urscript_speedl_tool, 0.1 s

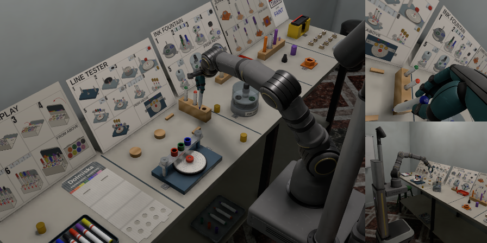R 63 886 1314, 1 100 1, -21 -1 98, 9, tips 13 26 105, 21 47 106, 5 48 106. Base. Camera 1920, 0 62 78, 100 1 0

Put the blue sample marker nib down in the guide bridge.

speedl(in_tool([0.177, -0.201, -0.042, -0.04, -0.04, -1.21]), a=5)
rq_move(255)
set_thumb([0.000, 0.000, 0.000])
set_index([0.000, 0.000, 0.000])
set_middle([0.000, 0.000, 0.000])
set_base([0.000, 0.000, 0.00])
